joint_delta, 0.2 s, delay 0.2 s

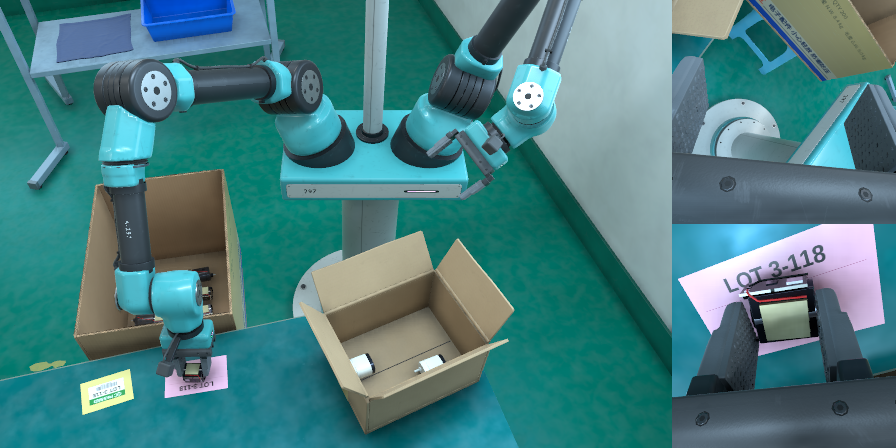R joints 23 46 95 147 -20 3, 648 -377 30, 27 1 -96, 3 -100 -1, 41. L joints -5 3 134 59 36 95, 382 134 317, 28 -77 -57, -71 -57 42, 94. Camera 1226 -61 1119, -66 -2 -75, -2 100 -2

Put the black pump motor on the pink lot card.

R499497500505497496553
